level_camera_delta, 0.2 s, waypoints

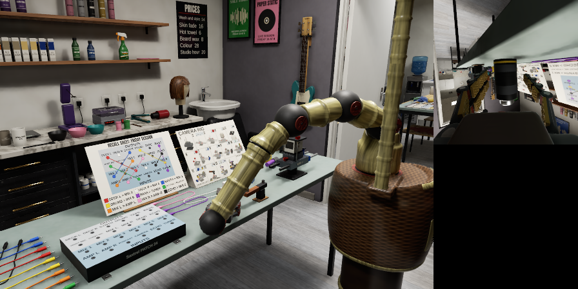R 30 580 1164, 18 26 95, -98 0 18, 84. Base. Camera 629, 0 27 96, 100 1 0

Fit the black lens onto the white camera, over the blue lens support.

R503504514500500500500 B500500500
